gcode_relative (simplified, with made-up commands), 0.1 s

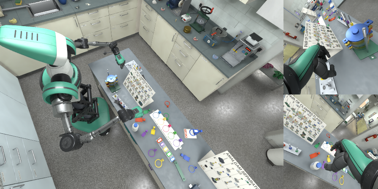R 470 -400 321, 0 0 -100, 92 39 0, 36, tips 15 12 124, 15 81 125, 7 44 74, -10 40 66, -22 39 59. L 455 178 152, 6 4 -100, -38 93 2, 16, tips 17 -25 107, 17 -69 109, 6 -44 75, -10 -40 66, -22 -39 59. Base. Camera 351 -679 1214, 20 42 -88, 96 -25 10

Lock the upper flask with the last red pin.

T1 G91 G1 X0.0 Y0.0 Z0.0 A0.0 B0.0 C0.0 S35.5
T2 G91 G1 X0.0 Y0.0 Z0.0 A0.0 B0.0 C0.0 S56.8
T2 M100 (thumb) 0.0 13.5 3.9
T2 M100 (index) 1.8 -13.1 2.8
T2 M100 (middle) -1.0 -22.9 22.0
